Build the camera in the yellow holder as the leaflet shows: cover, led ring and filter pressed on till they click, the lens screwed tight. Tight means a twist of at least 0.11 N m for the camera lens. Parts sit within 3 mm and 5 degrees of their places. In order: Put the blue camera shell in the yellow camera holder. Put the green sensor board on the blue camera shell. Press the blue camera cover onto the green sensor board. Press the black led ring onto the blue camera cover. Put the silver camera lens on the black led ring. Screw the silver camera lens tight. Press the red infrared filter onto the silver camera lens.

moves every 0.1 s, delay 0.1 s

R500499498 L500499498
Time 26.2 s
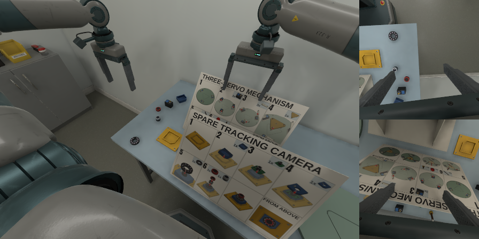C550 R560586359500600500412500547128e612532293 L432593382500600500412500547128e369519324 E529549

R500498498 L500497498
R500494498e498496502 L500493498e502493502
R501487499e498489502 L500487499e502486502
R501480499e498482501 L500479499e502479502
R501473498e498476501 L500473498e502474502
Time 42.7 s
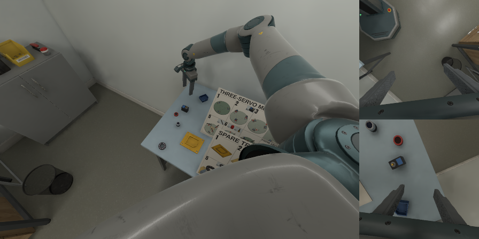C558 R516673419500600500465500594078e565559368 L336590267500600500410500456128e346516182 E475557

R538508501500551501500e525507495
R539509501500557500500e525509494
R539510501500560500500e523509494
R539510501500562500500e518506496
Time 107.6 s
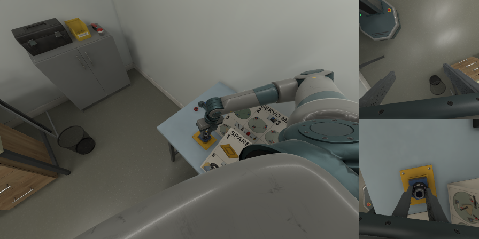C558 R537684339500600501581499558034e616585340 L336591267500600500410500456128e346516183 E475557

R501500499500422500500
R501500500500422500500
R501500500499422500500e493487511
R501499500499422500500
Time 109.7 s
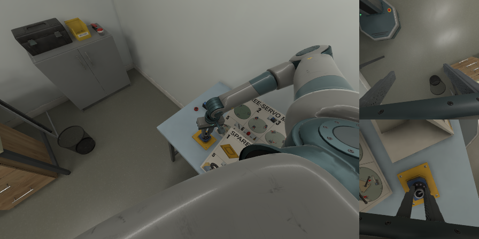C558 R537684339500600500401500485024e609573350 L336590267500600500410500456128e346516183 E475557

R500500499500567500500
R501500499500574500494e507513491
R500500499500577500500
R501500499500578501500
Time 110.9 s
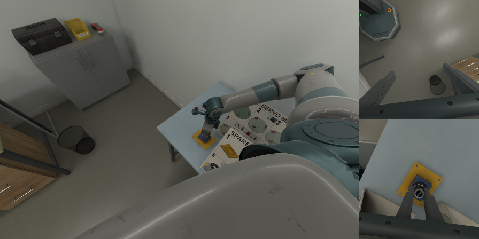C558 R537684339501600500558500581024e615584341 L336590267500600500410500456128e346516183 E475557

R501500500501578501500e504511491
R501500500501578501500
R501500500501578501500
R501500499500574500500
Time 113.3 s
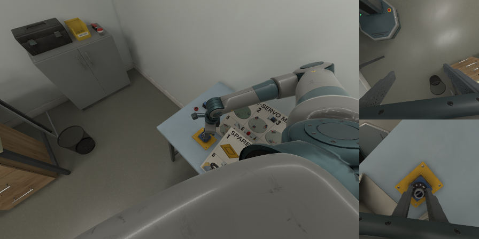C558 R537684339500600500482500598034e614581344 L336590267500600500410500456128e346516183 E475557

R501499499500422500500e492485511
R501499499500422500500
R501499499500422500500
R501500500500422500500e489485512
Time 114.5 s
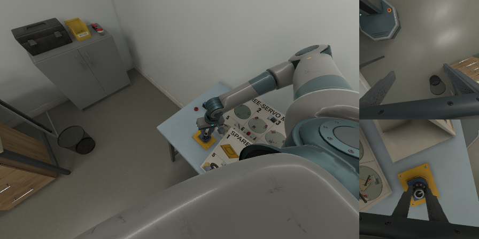C558 R537684339500600500403500477034e608572350 L336590267500600500410500456128e346516183 E475557

R500500500500507500485
R500500500500516500500
R500500500500536500500
R501500500500555500500e507510493
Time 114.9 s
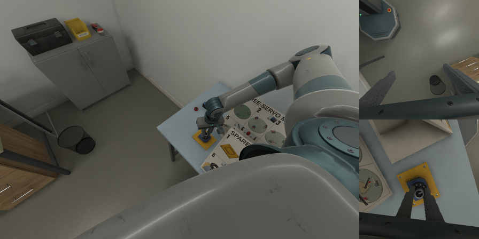C558 R537684339501600500400501497024e609573350 L336590267500600500410500456128e346516183 E475557

R501500500500570501494
R501500499500578501500e508511491
R501500499501580500500
R501500499500581500500
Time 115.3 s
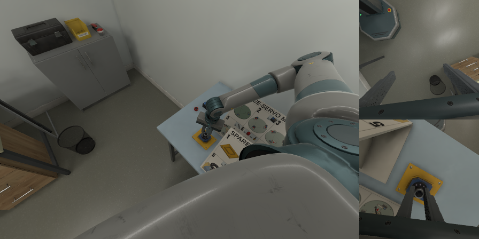C558 R537684339500600500422500562024e611576347 L336590267500600500410500456128e346516183 E475557

R500500500500581500500
R501500500500581500500
R501500500501581500500e506512491
R501500500501581500500
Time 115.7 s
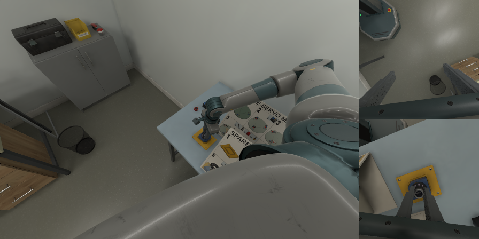C558 R537684339500600500507500600024e614581344 L336590267500600500410500456128e346516183 E475557

R501500499501581500500
R500500499501581500500
R501500499501581500500e504512492
R501500499500580500500
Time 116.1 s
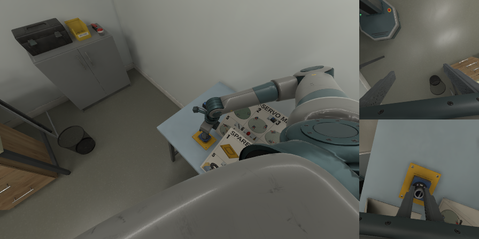C558 R537684339500600500573500568024e616585341 L336591267500600500410500456128e346516183 E475557

R501500500500573500500
R501500500500563500500
R501500499500552500500
R500500499501544500500
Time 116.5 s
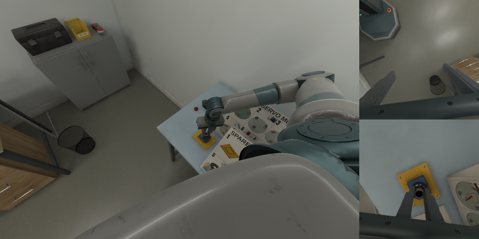C558 R537684339500600500600500503024e617588338 L336590267500600500410500456128e346516183 E475557

R501500499501537500500e500505497
R500500499500530500500
R501500500500521500500
hold
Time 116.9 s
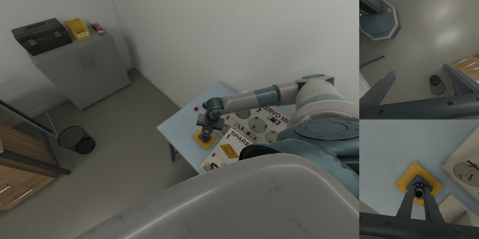C558 R537684339500600500595500469024e617589337 L336590267500600500410500456128e346516183 E475557

hold
hold
hold
hold
R500500499500501500527
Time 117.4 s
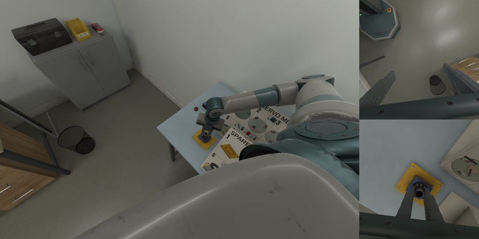C558 R537684339500600500594500465023e617589337 L336590267500600500410500456128e346516183 E475557

hold
hold
hold
R501493500
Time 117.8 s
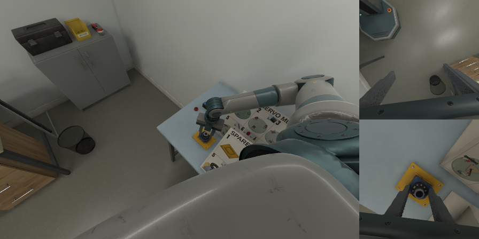C558 R537684339500600500594500465050e617589337 L336590267500600500410500456128e346516183 E475557

R501483500
R499475512500501500500
R496471532500504500500
R492475554500509500500
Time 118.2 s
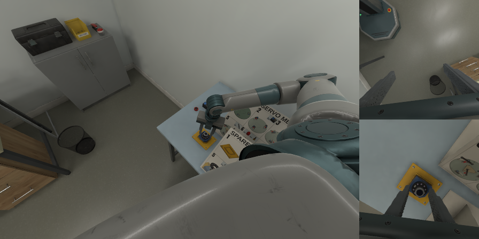C558 R536679342500600500593500464050e618587338 L336590267500600500410500456128e346516183 E475557

R490482571500513500500e483491518
R488490579500517500500e477495521
R487495583500518500500
R487500584501519500500
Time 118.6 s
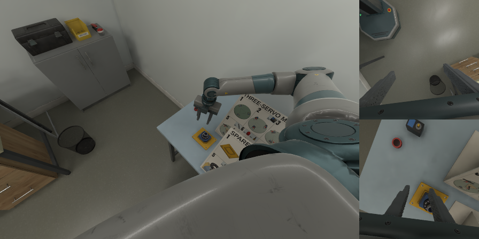C558 R533674365500600499586499450050e612585344 L336590267500600500410500456128e346516183 E475557

R487505583501519500500
R489514576501517501500
R491525563501514500500
R494531545501509500500
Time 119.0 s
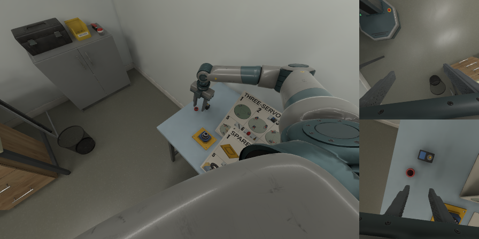C558 R528679391500600499575499433050e601588349 L336590267500600500410500456128e346516182 E475557

R497531526502505500500
R500525512
R501515503502501500500
hold
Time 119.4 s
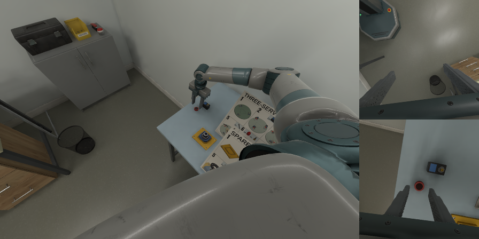C558 R528686395500600500573500431050e595592350 L336590267500600500410500456128e346516182 E475557

R501502499
hold
hold
hold
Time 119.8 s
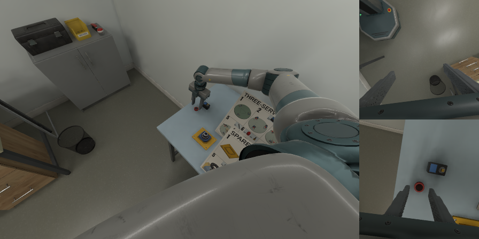C558 R528687396500600500572500431050e595592350 L336590267500600500410500456128e346516182 E475557

R501507500500500500495
R502514500
R502520500
R502521500
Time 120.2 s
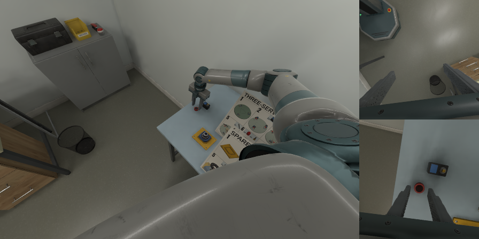C558 R528690396500600500572500431045e594594350 L336590267500600500410500456128e346516182 E475557

R501517500
R501513499
hold
hold
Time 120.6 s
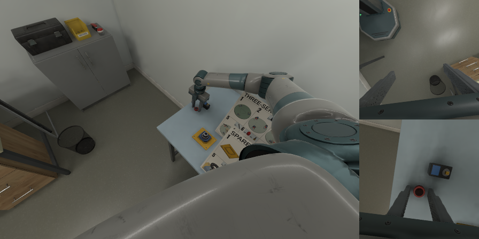C558 R528695396500600500572500431045e593596349 L336590267500600500410500456128e346516182 E475557

hold
hold
R500500499500500500460
R500499499500500500460
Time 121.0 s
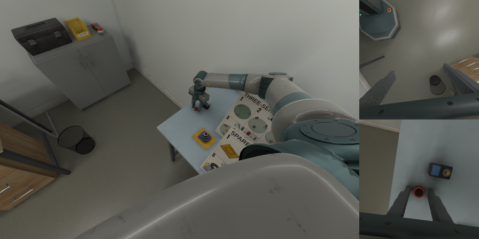C558 R528695396500600500572500431029e593596349 L336590267500600500410500456128e346516182 E475557

R500499499500500500471
hold
R501497500
R501487499
R502474497500498501500e509485503
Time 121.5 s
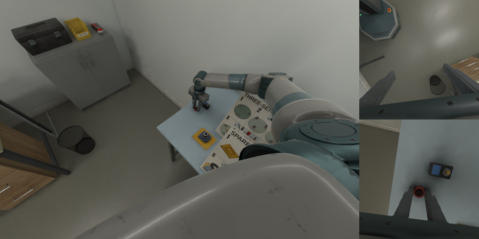C558 R528694396500600500573500431029e593596349 L336590267500600500410500456128e346516182 E475557

R503454489500494501500
R505440477500488500500
R508438458500482500500
R510446439499477500500
